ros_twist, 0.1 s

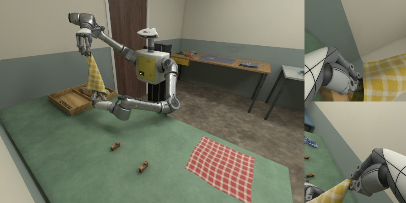R 685 19 1252, 24 21 -95, 72 62 31, 0, tips 18 48 134, 26 57 137, 5 50 134, -12 52 131. L 696 54 1013, -41 -88 24, -91 42 0, 0, tips 17 -42 136, 25 -54 136, 8 -50 136, -11 -51 131. Base. Camera 1122 794 1410, -71 -50 -50, -59 80 3

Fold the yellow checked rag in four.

right_twist: {linear: {x: 0.000, y: 0.000, z: 0.000}, angular: {x: 0.00, y: 0.00, z: 0.00}}
right_gripper: {position: 0.000}
right_thumb: {thumb_x: 0.000, thumb_y: 0.000, thumb_z: 0.000}
right_index: {index_x: 0.000, index_y: 0.000, index_z: 0.000}
right_middle: {middle_x: 0.000, middle_y: 0.000, middle_z: 0.000}
right_ring: {ring_x: 0.000, ring_y: 0.000, ring_z: 0.000}
left_twist: {linear: {x: 0.000, y: 0.000, z: 0.000}, angular: {x: 0.00, y: 0.00, z: 0.00}}
left_gripper: {position: 0.000}
left_thumb: {thumb_x: 0.000, thumb_y: 0.000, thumb_z: 0.000}
left_index: {index_x: 0.000, index_y: 0.000, index_z: 0.000}
left_middle: {middle_x: 0.000, middle_y: 0.000, middle_z: 0.000}
left_ring: {ring_x: 0.000, ring_y: 0.000, ring_z: 0.000}
cmd_vel: {linear: {x: 0.000, y: 0.000}, angular: {z: 0.00}}
